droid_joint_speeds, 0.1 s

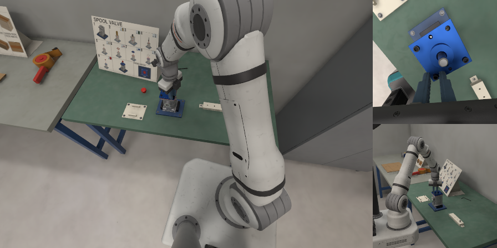R joints -45 34 105 0 42 154, 434 370 159, -1 0 -100, 94 -34 -1, 15. Torso joints 555. Camera -15 168 767, 45 13 -88, 28 -96 0

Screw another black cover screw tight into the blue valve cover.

[-0.02, -0.01, 0.02, -0.02, -0.04, -2.21, 0.79, 0.000]
